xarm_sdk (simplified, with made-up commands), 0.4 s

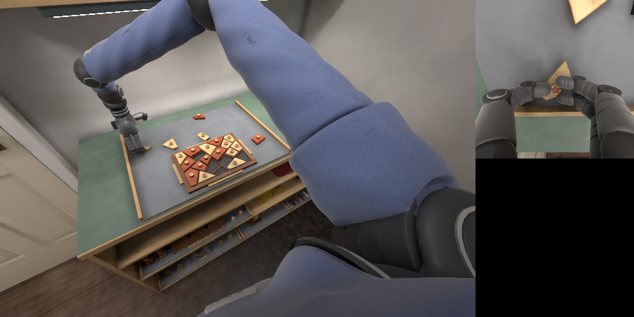R 883 28 860, 1 0 -100, -100 8 -1, 7, tips 0 -17 158, 15 10 160, -15 15 160. Base. Camera 127 -44 1434, 59 -35 -73, -51 -86 0
arm.set_servo_cartesian([883.4, 28.1, 859.6, -179.5, -0.1, -94.9])
arm.set_gripper_position(41)
arm.move_thumb(0.0, -17.4, 158.4)
arm.move_index(15.2, 10.3, 160.2)
arm.move_middle(-15.2, 14.7, 160.3)
base.move(0.0, 0.0, 0.0)

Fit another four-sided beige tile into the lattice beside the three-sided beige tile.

arm.set_servo_cartesian([883.0, 28.1, 863.4, -179.4, -0.1, -94.9])
arm.set_gripper_position(20)
arm.move_thumb(0.0, -15.0, 157.2)
arm.move_index(15.2, 9.8, 159.9)
arm.move_middle(-15.2, 12.7, 159.3)
